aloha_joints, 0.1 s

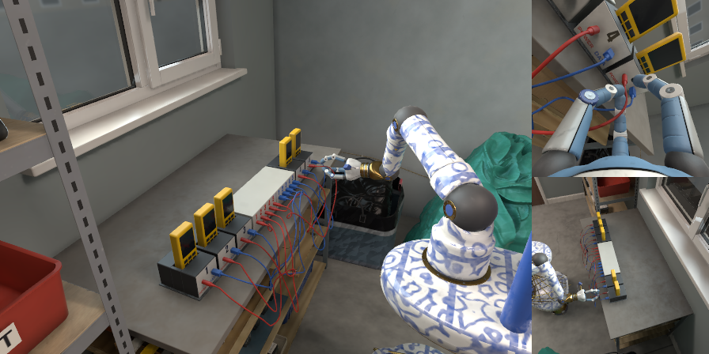R joints 54 67 -10 85 117 76 -90, 560 -438 815, 99 3 -14, 9 -87 49, 15, tips 0 -1 144, 26 15 149, -14 7 147. Torso joints 452. Base. Camera 133 868 1501, 42 -78 -47, -89 -46 -4
[0.935, 1.163, -0.175, 1.482, 2.047, 1.323, -1.563, 0.11, 0.000, -0.001, 0.144, 0.026, 0.015, 0.149, -0.014, 0.007, 0.147, 0.452, 0.000, 0.000, 0.000]

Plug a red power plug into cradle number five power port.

[0.935, 1.163, -0.175, 1.482, 2.047, 1.323, -1.562, 0.12, 0.000, -0.006, 0.146, 0.025, 0.014, 0.148, -0.013, 0.008, 0.147, 0.452, 0.000, 0.000, 0.000]
